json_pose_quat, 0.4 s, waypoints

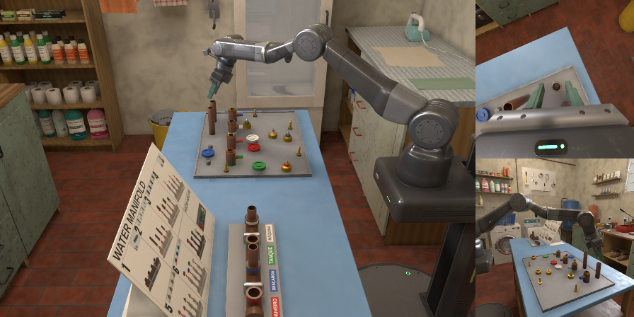R 742 -500 138, 41 -13 -90, -31 -95 0, 42. Base. Camera 602 1077 791, 2 -85 -52, -100 -1 -3
{"arm": {"position": [0.742, -0.500, 0.138], "rotation": [0.033, 0.964, -0.154, 0.216], "gripper": 0.042}, "base": [0.000, 0.000, 0.000]}

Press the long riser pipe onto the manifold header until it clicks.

{"arm": {"position": [0.742, -0.504, 0.135], "rotation": [0.035, 0.963, -0.154, 0.218]}, "base": [0.000, 0.000, -0.001]}
